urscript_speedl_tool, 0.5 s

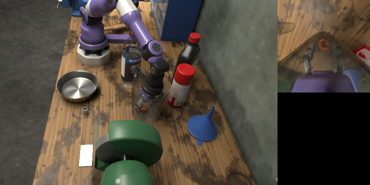R 77 594 485, -9 99 10, 75 0 66, 52. Camera 621, 7 73 68, 100 -10 0

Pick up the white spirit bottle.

speedl(in_tool([0.004, 0.000, -0.044, 0.01, -0.04, 0.00]), a=5)
rq_move(94)
